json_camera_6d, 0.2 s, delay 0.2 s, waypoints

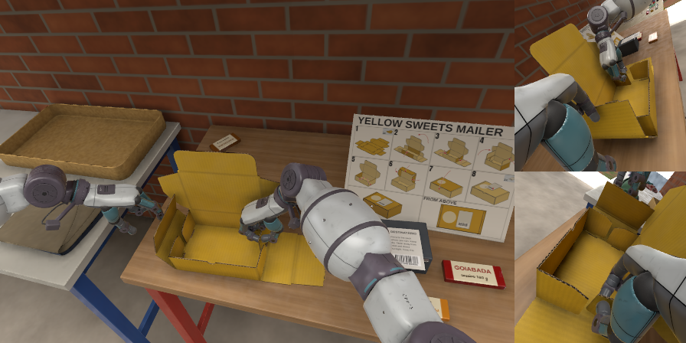R 13 192 947, 10 76 65, -96 -10 28, 0, tips 25 49 132, 27 68 136, 9 57 76. L -305 137 919, 35 64 68, -89 45 3, 42, tips 21 -15 153, 21 -101 155, 9 -54 93. Base. Camera 835, -12 -71 -69
{"right": {"position": [0.013, 0.192, 0.947], "rotation": [-0.277, 0.645, -0.712, -0.955, -0.105, 0.276], "gripper": 0.000, "thumb": [0.025, 0.049, 0.132], "index": [0.027, 0.068, 0.136], "middle": [0.009, 0.057, 0.076]}, "left": {"position": [-0.305, 0.137, 0.919], "rotation": [0.283, 0.621, -0.731, -0.894, 0.447, 0.033], "gripper": 0.042, "thumb": [0.021, -0.015, 0.153], "index": [0.021, -0.101, 0.155], "middle": [0.009, -0.054, 0.093]}, "base": [0.000, 0.000, 0.000]}

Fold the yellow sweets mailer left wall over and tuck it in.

{"right": {"position": [0.015, 0.199, 0.954], "rotation": [-0.275, 0.631, -0.726, -0.957, -0.104, 0.272], "gripper": 0.000, "thumb": [0.027, 0.065, 0.123], "index": [0.031, 0.052, 0.125], "middle": [0.009, 0.055, 0.079]}, "left": {"position": [-0.281, 0.129, 0.918], "rotation": [0.077, 0.765, -0.639, -0.929, 0.288, 0.233], "gripper": 0.042, "thumb": [0.022, -0.016, 0.153], "index": [0.021, -0.101, 0.155], "middle": [0.009, -0.054, 0.093]}, "base": [0.000, 0.000, -0.001]}
